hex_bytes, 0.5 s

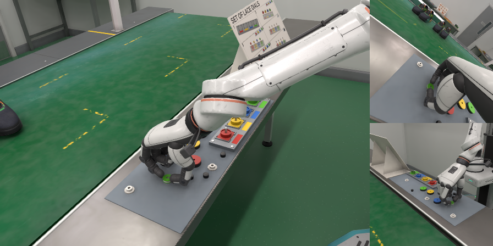R -77 548 589, -4 100 3, -85 -4 52, 7, tips 25 45 155, 26 84 157, 9 61 102, -14 57 91, -30 56 82. Camera 551, -3 55 84, 100 6 0

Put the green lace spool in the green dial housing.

7C78067208057FD7E5F828008008008008008008018197DA7F48137DE80280F7D9
